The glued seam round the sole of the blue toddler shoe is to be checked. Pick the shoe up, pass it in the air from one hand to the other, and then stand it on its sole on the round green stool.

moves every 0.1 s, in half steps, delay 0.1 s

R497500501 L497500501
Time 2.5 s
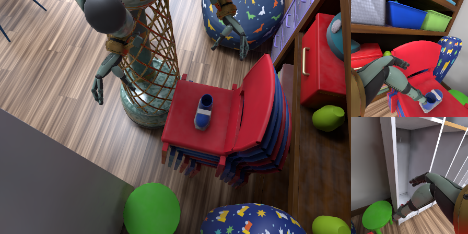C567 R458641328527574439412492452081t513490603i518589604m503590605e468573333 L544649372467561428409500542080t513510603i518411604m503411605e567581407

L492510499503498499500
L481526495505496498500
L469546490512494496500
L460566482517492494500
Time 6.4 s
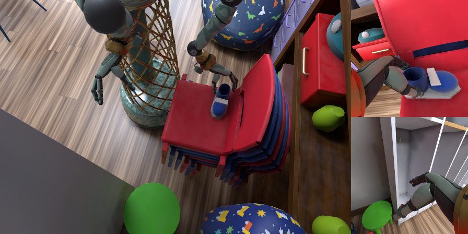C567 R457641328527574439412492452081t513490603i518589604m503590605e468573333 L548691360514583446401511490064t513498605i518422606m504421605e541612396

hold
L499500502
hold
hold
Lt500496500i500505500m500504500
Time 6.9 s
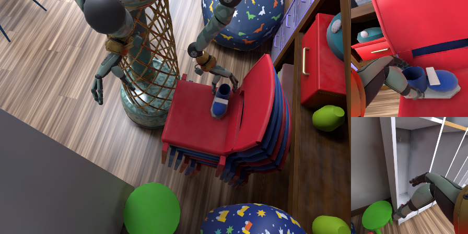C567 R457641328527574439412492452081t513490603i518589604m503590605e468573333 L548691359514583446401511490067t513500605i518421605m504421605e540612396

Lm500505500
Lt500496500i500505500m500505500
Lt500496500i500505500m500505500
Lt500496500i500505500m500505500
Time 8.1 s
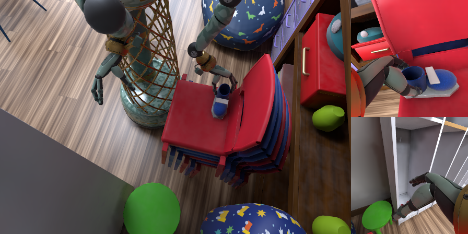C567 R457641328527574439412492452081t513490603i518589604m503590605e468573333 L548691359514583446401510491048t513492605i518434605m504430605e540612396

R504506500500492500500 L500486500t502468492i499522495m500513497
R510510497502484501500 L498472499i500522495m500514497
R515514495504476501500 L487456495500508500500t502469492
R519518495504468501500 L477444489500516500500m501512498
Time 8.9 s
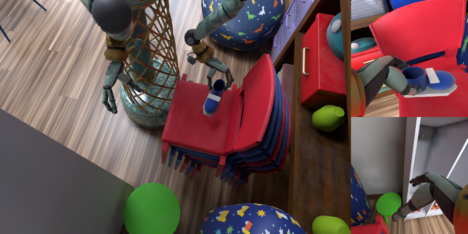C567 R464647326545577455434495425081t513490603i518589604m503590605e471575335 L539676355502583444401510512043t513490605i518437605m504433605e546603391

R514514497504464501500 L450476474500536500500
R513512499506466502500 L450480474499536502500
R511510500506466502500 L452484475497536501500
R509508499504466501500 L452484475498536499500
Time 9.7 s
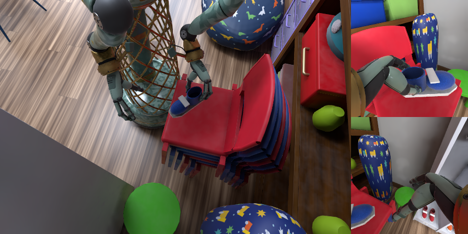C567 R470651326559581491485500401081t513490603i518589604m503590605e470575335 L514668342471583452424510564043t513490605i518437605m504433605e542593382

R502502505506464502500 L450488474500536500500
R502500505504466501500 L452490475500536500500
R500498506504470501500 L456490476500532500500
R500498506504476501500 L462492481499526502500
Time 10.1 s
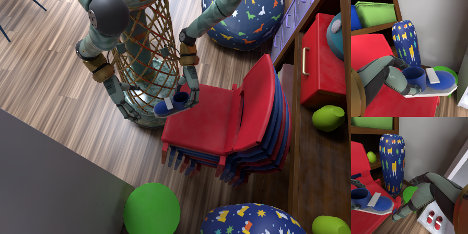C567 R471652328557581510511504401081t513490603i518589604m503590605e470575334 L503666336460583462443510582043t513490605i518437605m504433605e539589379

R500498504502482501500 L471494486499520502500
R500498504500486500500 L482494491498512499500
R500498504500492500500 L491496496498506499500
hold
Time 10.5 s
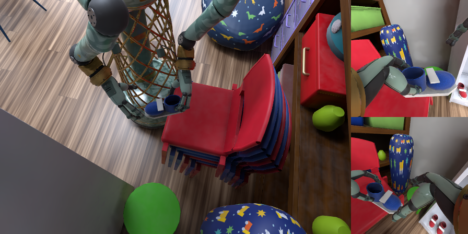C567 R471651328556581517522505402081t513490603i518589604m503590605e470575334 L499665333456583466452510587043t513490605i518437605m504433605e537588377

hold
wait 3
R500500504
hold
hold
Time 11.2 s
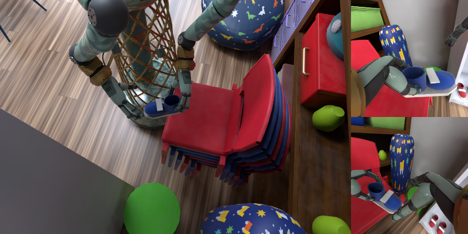C567 R471651328556581517521505402081t513490603i518589604m503590605e470575334 L499665333456583466452510587043t513490605i518437605m504433605e537588377

hold
R511516504500498500500t500508501i500492501m500492500
R523534507501496498500t500504501i500497501m500499500
R533550509501496498500t500515503i500490502m500493500e496530500
R539558511502496501500t500505500i500495500e494530500
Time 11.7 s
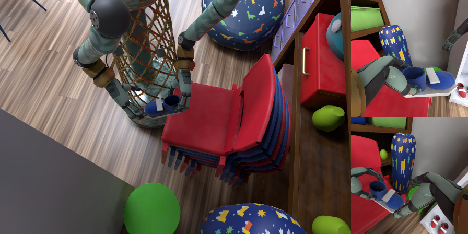C567 R473655329556581518523505403077t513495604i518584605m503585605e470577335 L499665333456583466452510587043t513490605i518437605m504433605e537588377

R537552510500496500500i500497500e503530508
R530542512t500498499i500502499m500499500
R520528510t500511501i500493501m500494500 L500498504
R512518507t500499500i500499500m500498500
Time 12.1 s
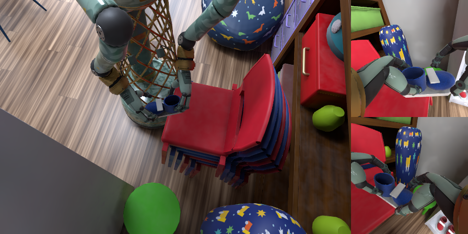C567 R481667331556581520525506403068t513500605i518580606m503581605e470585337 L499665333456583466452510587043t513490605i518437605m504433605e537588377

R507508505t500505500i500498500m500498500
Rt500494499i500503499m500501500
Rt500496499
R499500502
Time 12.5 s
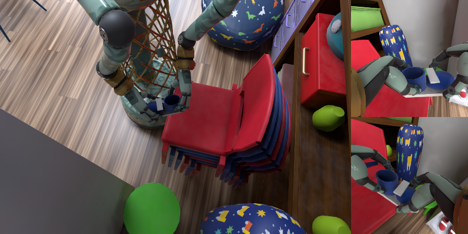C567 R483669332556581519525506403061t513504605i518577606m503578605e470586337 L499665334456583466452510587043t513490605i518437605m504433605e537588377

Rt500502500i500497500m500496500
Rt500505500i500496500m500495500
Ri500496500m500495500
Rt500504500i500496500m500495500
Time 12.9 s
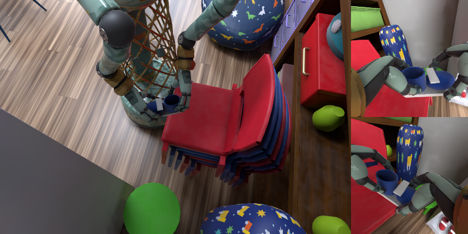C567 R483669332556581519525506403058t513504605i518575606m504574605e470586337 L499665334456583466452510587043t513490605i518437605m504433605e537588377

Rt500504500i500496500m500495500
Rt500504500i500496500m500495500
Rt500504500i500496500m500495500
Rt500504500i500496500m500500499
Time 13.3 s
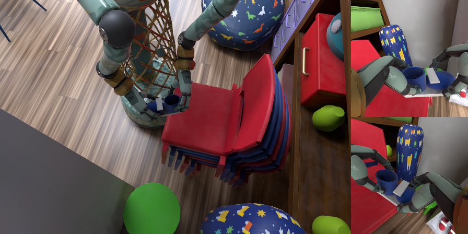C567 R483669332556581519525506403050t513508605i518571605m504570605e470586337 L499665334456583466452510587043t513490605i518437605m504433605e537588377

Rt500504500i500495500m500501500
Rt500504500i500495500 Lt503468491i499519495m500510498
Rt500499500i500500499
Rt500510499i500493499m500496499
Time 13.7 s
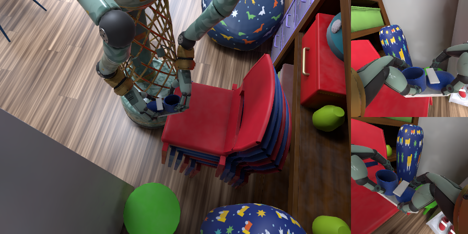C567 R483669332556581519525506403045t513511605i518567606m504570605e470586337 L499665334456583466453510587042t513490605i518437605m504433605e537588377

Rt501522496i500485498m500492499
Rt502531492i499479496m500489498
hold
Rt502530491i499478495m500486497
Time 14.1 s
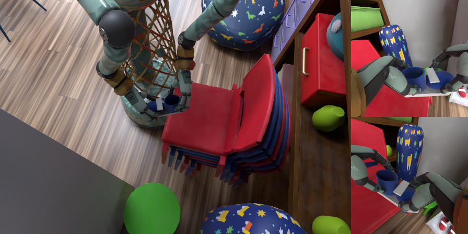C567 R483669332556581519525506403040t513514604i518566605m503569605e470586337 L499665334456583466452510587041t513489604i518437605m504433605e537588377

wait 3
Lt502476495i499515497m500508499
L503500503t500492499i500505499m500503499
Lt500501500i500499500m500499500
Lt500502500i500498500m500498500
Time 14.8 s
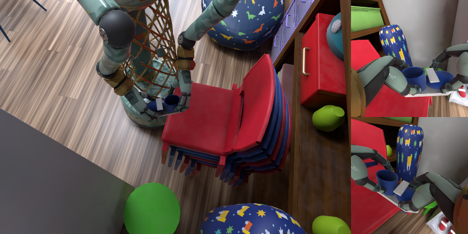C567 R483669332556581519525506403040t513514605i518565605m503568606e470586337 L499665334456583466452510587043t514491604i518436605m503433605e537588377

L501498503t500502500i500497500m500497500
Lt500502500i500496500m500496500
L501498503t499510499i500488500m500489500
L502498505t499515499i500484500m500482500
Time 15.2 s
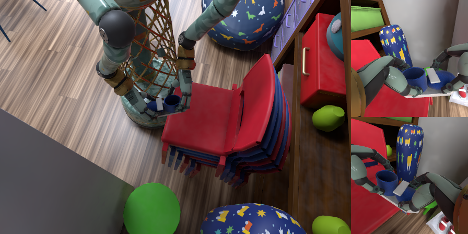C567 R483669332556581519525506403040t513514605i518565605m503568606e470586337 L499665334456583466452510587051t514494604i518432605m503429605e537588377

L504490506t499512500i500488501m500487500
L508478507t500506500i500491500m500494500
L516466515
R501498498 L525458523
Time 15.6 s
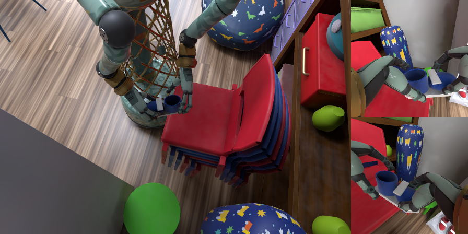C567 R483669332556581519525506403041t513514605i518565605m503568606e470586337 L501662335456583466452510587080t513508604i518415606m503414605e540584378

R501496481500506500500 L536464540502492501500
R499492459499514502500 L545476556504486501500
R499488433499522502500 L547492566504480501500
R500486414501526503500 L548508570504476501500
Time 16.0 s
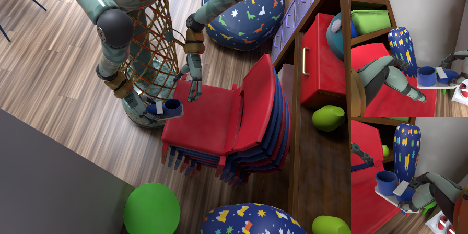C567 R483668325556581516518506402041t513514605i518565605m503568606e469583335 L509655344458583464446509584080t513507604i518414605m503414605e548579382

R498484407499530502500 L542520573504476501500
R494482405499532502500 L541524572504476500500
R492482406499534502500 L541526572504476500500
R491482408499534502500e490486492 L541526572504476500500
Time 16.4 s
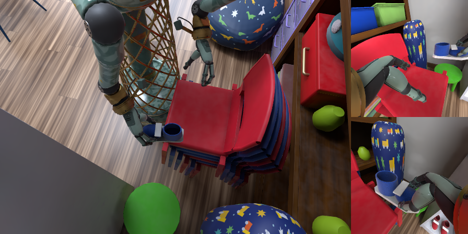C567 R482665306557582505499507400041t513514605i518565605m503569606e466578332 L518658358463584460433506574080t513507604i518414605m503414605e553584387

R488482409499536502500e493494495 L538528573504476501500
R487482413499536502500e493500495 L536530572506476502500
R484482416499534502500 L536530572504476500500
R480482419499534504500 L534530571504476500500
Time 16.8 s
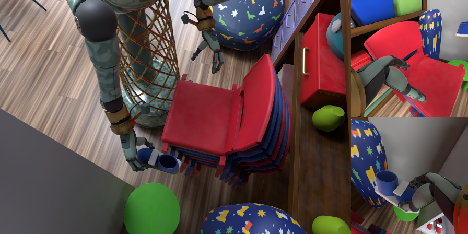C567 R480662285555583490472507404041t513514605i518565605m503569606e464575330 L527664373470585457421503561080t513507604i518414605m503414605e557593395

R479482423499536504500 L534530571504476500500
R477484428499536502500 L533530569504478500500
R478484440497530501500 L529528563504480501500
R480486453497526501500 L524522553504484501500
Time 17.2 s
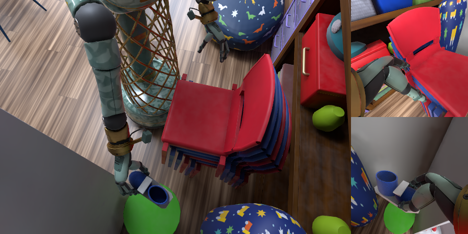C567 R475658267549584476448506415041t513513605i518565605m503569606e463577330 L535671389478586454411502546080t513507604i518414605m503414605e559600405

R483490466499520502500 L518516541504488500500
R489494479499512502500 L511512528503492499500
R493496491 L505506515
R496498500498502499500 L500502504500498500500
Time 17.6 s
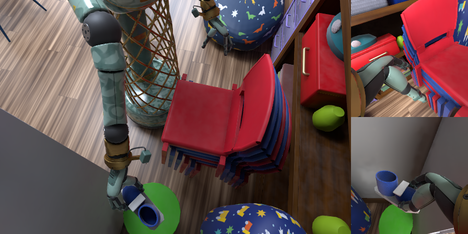C567 R472656258544584469435505424041t513513605i518565605m503569606e464583332 L540675398482587454407500537080t513507604i518414605m503414605e560603411

hold
Rt501531491m502486496
hold
hold
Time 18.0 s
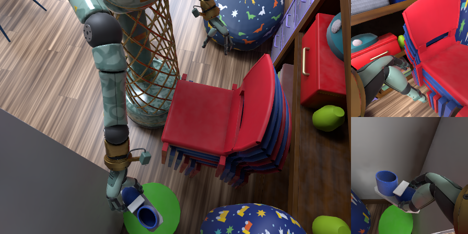C567 R472656258544584468435505424041t513513605i518565605m503569606e464583332 L540675398482587454407500536080t513507604i518414605m503414605e560603411

R497496503
R495496502
L497500501
hold
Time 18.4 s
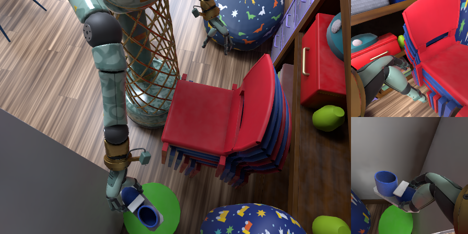C567 R472656258544584468435505424041t512514605i518565605m504569606e464583332 L540675398482587454407500536080t513507604i518414605m503414605e560603411

hold
Rt504531491
R496500505 L498502499
R496504505 L498506499
R497510503e499520502 L499512502e501508503
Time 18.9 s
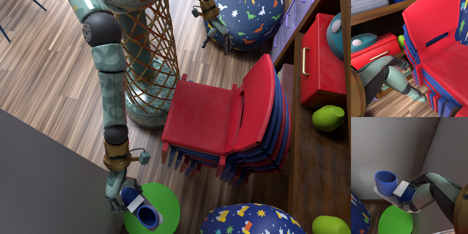C567 R471656258544584468435505424041t512514605i518565605m504569606e464583332 L540676398482587454407500536080t513507604i518414605m503414605e560604411

R499518502e501528503 L499520502e503516503
R499524502e499534502 L499526502e502524501
R497530503e498538499 L499532502e501530498
R497538503e497544501 L500540500e501536498
